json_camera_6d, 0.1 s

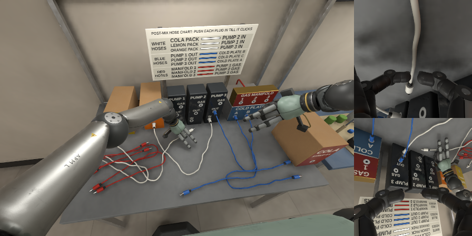R 328 -26 572, -44 13 89, -74 51 -44, 25, tips 0 -22 129, 23 103 129, 0 21 130, -23 103 129. L 32 102 884, 34 54 77, -59 -52 62, 8, tips 0 16 127, 23 -99 133, 0 -11 127, -23 -101 130. Base. Camera 741, 0 -67 -75
{"right": {"position": [0.328, -0.026, 0.572], "rotation": [0.509, 0.852, 0.125, -0.741, 0.507, -0.440], "gripper": 0.025, "thumb": [0.000, -0.022, 0.129], "index": [0.023, 0.103, 0.129], "middle": [0.000, 0.021, 0.130], "ring": [-0.023, 0.103, 0.129]}, "left": {"position": [0.032, 0.102, 0.884], "rotation": [-0.736, 0.662, -0.141, -0.587, -0.521, 0.619], "gripper": 0.008, "thumb": [0.000, 0.016, 0.127], "index": [0.023, -0.099, 0.133], "middle": [0.000, -0.011, 0.127], "ring": [-0.023, -0.101, 0.130]}, "base": [0.000, 0.000, 0.000]}

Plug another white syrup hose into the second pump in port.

{"right": {"position": [0.327, -0.026, 0.571], "rotation": [0.509, 0.852, 0.125, -0.741, 0.507, -0.440], "gripper": 0.025, "thumb": [0.000, -0.022, 0.128], "index": [0.023, 0.104, 0.129], "middle": [0.000, 0.020, 0.131], "ring": [-0.023, 0.103, 0.129]}, "left": {"position": [0.033, 0.108, 0.892], "rotation": [-0.735, 0.664, -0.138, -0.588, -0.523, 0.617], "gripper": 0.017, "thumb": [0.000, 0.019, 0.129], "index": [0.023, -0.102, 0.129], "middle": [0.000, -0.016, 0.130], "ring": [-0.023, -0.102, 0.130]}, "base": [0.000, 0.000, 0.000]}
